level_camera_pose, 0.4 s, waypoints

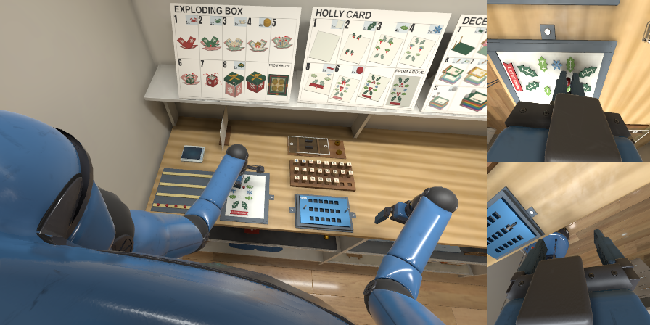R 529 802 241, 0 100 0, 92 0 -39, 94. L -23 885 446, 0 100 0, 26 0 97, 11. Base. Head 23 58. Camera 919, 0 85 53, 100 0 0
R632701310500600500592500461094 L494721362500600500526500597011 B500500500 E500500

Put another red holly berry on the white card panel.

L494724362500600500526500596017
